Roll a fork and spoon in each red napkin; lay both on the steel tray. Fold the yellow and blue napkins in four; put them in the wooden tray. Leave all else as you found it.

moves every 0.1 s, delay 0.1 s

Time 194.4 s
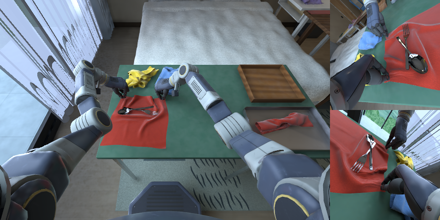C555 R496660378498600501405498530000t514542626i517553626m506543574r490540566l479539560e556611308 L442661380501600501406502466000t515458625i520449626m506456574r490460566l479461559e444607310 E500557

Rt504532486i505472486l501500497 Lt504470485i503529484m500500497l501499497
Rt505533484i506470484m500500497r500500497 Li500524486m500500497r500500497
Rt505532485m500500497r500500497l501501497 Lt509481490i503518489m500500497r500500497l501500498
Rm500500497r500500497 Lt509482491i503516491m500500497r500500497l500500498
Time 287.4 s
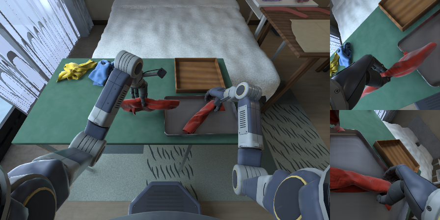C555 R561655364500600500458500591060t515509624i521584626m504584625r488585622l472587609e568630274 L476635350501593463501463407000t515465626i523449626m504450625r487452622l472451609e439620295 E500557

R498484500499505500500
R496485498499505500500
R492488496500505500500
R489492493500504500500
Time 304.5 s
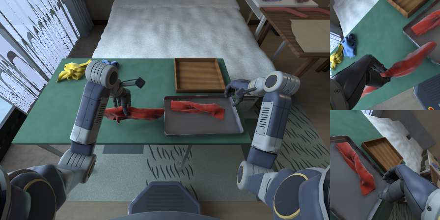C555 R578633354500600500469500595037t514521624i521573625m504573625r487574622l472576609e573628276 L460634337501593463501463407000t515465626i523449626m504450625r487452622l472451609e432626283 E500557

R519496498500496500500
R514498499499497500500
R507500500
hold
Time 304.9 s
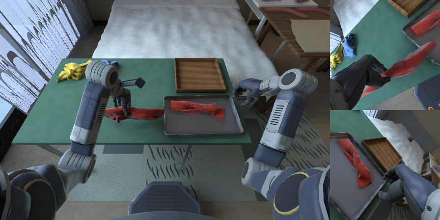C555 R584631353501600499464501593037t514521624i521573625m504573625r487574622l472576609e576627277 L460634337501593463501463407000t515465626i523449626m504450625r487452622l472451609e432626283 E500557

R500501502
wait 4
R501501503
hold
hold
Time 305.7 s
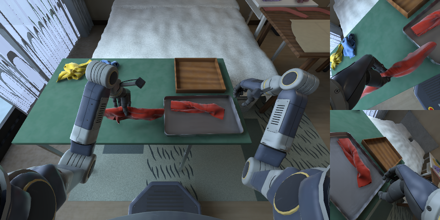C555 R585631353501600499465501594037t514521624i521573625m504573625r487574622l472576609e576627278 L460634337501593463501463407000t515465626i523449626m504450625r487452622l472451609e432626283 E500557

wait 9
R499502502
R498504502500503500500
R496506503500506500500
R494509503500509500500
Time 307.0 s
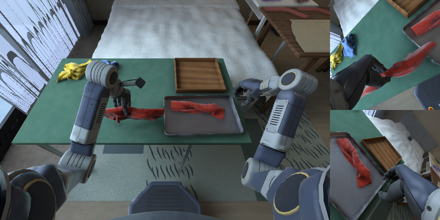C555 R584632353501600499469501595037t514521624i521573625m504573625r487574622l472576609e575628276 L460634337501593463501463407000t515465626i523449626m504450625r487452622l472451609e432626283 E500557

R492512503501512500500
R491515503501515500500
R490516503500517500500
R489517503500518500500
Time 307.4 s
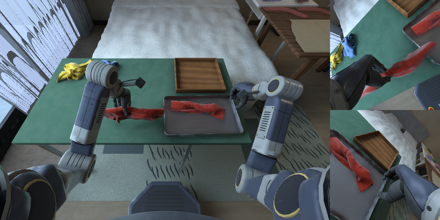C555 R580638354500600500490500599037t514521624i521573625m504573625r487574622l472576609e569631271 L460634337501593463501463407000t515465626i523449626m504450625r487452622l472451609e432626283 E500557

R489517503500518500500
R489517503500517500500
R489517504501517500500
R489517503501518500500
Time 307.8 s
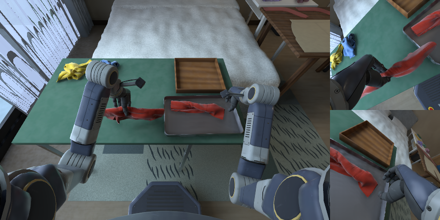C555 R575644354500600501517499599037t514521624i521573625m504573625r487574622l472576609e564633266 L460634337501593463501463407000t515465626i523449626m504450625r487452622l472451609e432626283 E500557

R489517503500518500500
R490519503500517500500
R492521503500515501500
R495521503500509501500
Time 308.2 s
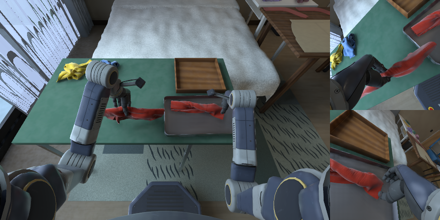C555 R571652355500600501541499591037t514521624i521573625m504573625r487574622l472576609e561634263 L460634337501593463501463407000t515465626i523449626m504450625r487452622l472451609e432626283 E500557

R497520502
R498517502
R499513502
R499508502
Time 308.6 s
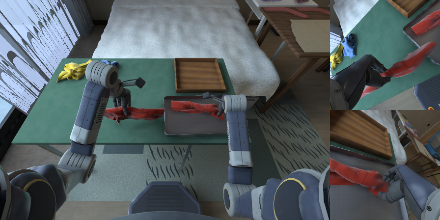C555 R570658355500600501543499590037t514521624i521573625m504573625r487574622l472576609e560634261 L460634337501593463501463407000t515465626i523449626m504450625r487452622l472451609e432626283 E500557

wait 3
R500503502
hold
R500504501
hold
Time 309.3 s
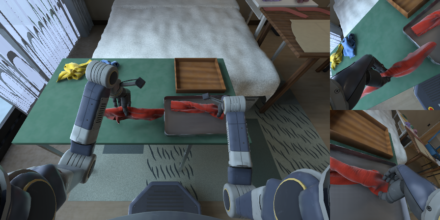C555 R570659355500600501543499590037t514521624i521573625m504573625r487574622l472576609e560634261 L460634337501593463501463407000t515465626i523449626m504450625r487452622l472451609e432626283 E500557

R500504502
R499504502
R499504502
R499504502
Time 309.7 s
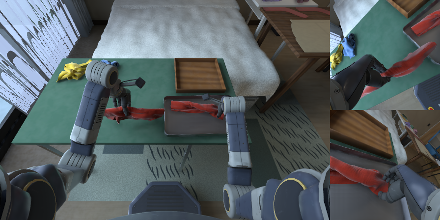C555 R570659355500600501543499590037t514521624i521573625m504573625r487574622l472576609e560634261 L460634337501593463501463407000t515465626i523449626m504450625r487452622l472451609e432626283 E500557

R500504502
R500504502
Rm500501500
Ri500501501
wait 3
R500504503499499500500i501502500
R500504504499497500500
R501504505499495500500
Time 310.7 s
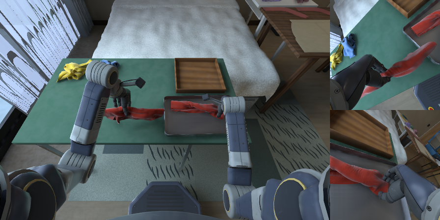C555 R571659355500600501542499591037t514521624i521573626m504573625r487574622l472576609e560634261 L460634337501593463501463407000t515465626i523449626m504450625r487452622l472451609e432626283 E500557

R502504506499494500500i500502500
R503504507499493500500
R503504507499492500500
R503504508499491500500
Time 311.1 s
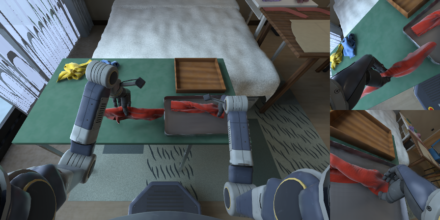C555 R571659357500600500534500594037t514521624i521573625m504573625r487574622l472576609e561634263 L460634337501593463501463407000t515465626i523449626m504450625r487452622l472451609e432626283 E500557

R503504508499491500500m501501501
R502504508499491501500
R502504509499491501500
R502504509500490500500
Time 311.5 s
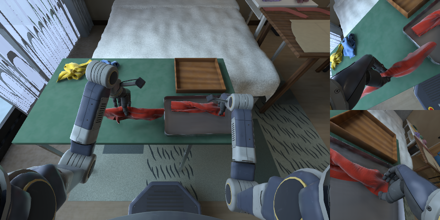C555 R572659359500600500521500598038t514521624i521573625m505573625r487574622l472576609e562633266 L460634337501593463501463407000t515465626i523449626m504450625r487452622l472451609e432626283 E500557

R502504509500490500500
R502504509499491500500m499501500
R501504509499491500500
R501504508500492500500
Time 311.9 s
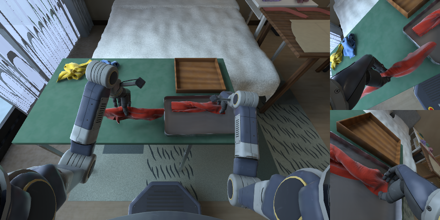C555 R573659362501600500507500600038t514521624i521573625m504573625r487574622l472576609e564632268 L460634337501593463501463407000t515465626i523449626m504450625r487452622l472451609e432626283 E500557

R501504508500493500500
R501504507499494500500
R501503505499496500500
R501503504500498501500
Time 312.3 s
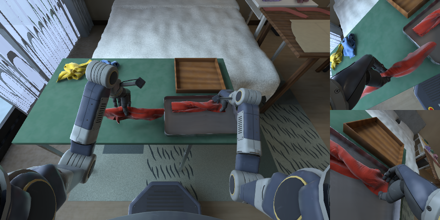C555 R573659365501600500497500600038t514521624i521573625m504574625r487574622l472576609e566632271 L460634337501593463501463407000t515465626i523449626m504450625r487452622l472451609e432626283 E500557

hold
R500504502499499500500
hold
Rm500500501
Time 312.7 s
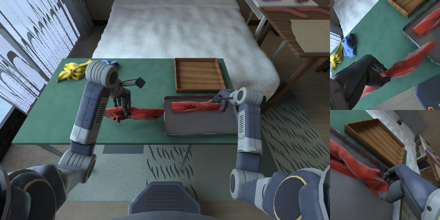C555 R573659365500600500496500600038t514521624i521574625m504574625r487574622l472576609e566632271 L460634337501593463501463407000t515465626i523449626m504450625r487452622l472451609e432626283 E500557

hold
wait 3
R501499501i499500500 L504501502e498502494
R502493501 L508501501499500500500e495501496
R503485502500499500500i500499500m500500499 L511501500e493499498
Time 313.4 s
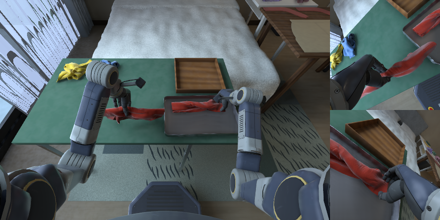C555 R574658365500600499495501600038t514521624i521574625m504574626r487574622l472576609e566631271 L461634337501593463501463407000t515465626i523449626m504450625r487452622l472451609e431625284 E500557

R504479501500498500500 L515502498498500500500e493498500
R506476500500498500500 L519502498498500500500e494497503
R508476499500498500500 L522502498497501500500e496496506
R512482497500496500500 L526501497e501496507
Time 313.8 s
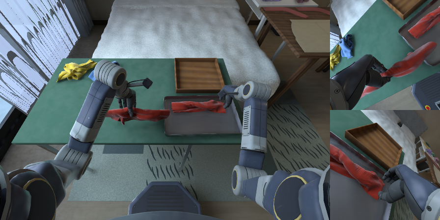C555 R576648364501600500493500600038t514521624i521573625m504573625r487574622l472576609e569630274 L468634336500592460501460408000t515465626i523449626m504450625r487452622l472451609e428622288 E500557

R515490495500495500500 L530501498498500500500e506497508
R518496494500495501500 L532502498e511498508
R521499493500496501500 L533503498498500500500e514499508
R522501492500496500500 L533502499e516499508
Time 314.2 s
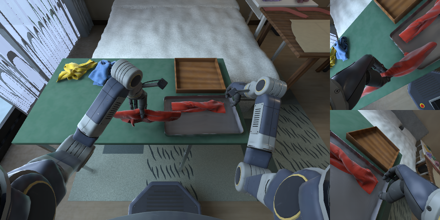C555 R583644361500600500486500599038t514521624i521573625m504573625r487574622l472576609e571629274 L481634334500591458501458409000t515465626i523449626m504450625r487452622l472451609e432619294 E500557

R521501492500495500500 L533502499499500499500e517499508
R521501493499495500500 L533503499499500499500e518498508
R521501493499495500500 L533502499498500500500
R521501492500495500500 L533502498
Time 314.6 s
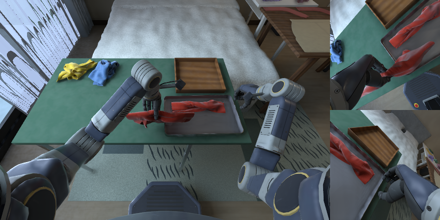C555 R592643357500600500479500598038t514521624i521573625m504573625r487574622l472576609e574629274 L495634333500590456501456410000t515465626i523449626m504450625r487452622l472451609e440617299 E500557

R521501492500495500500 L533502498499500500500
R521500492500495500500 L533503498499500499500
R520500492500495500500 L533502499498500499500
R520500492499496500500 L533502499
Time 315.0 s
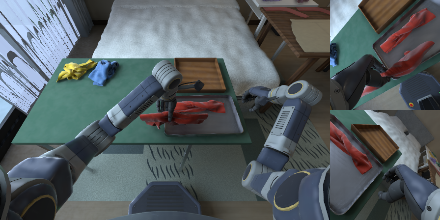C555 R601643353500600500472500596038t514521624i521573625m504573625r487574622l472576609e577627275 L509635331500589454501454411000t515465626i523449626m504450625r487452622l472451609e449614303 E500557

R521500493499496500500 L533502498499500500500
R521500493500495500500 L533503498498500500500
R521500492500495500500 L533502498e523491505
R521500492500495500500 L533502498
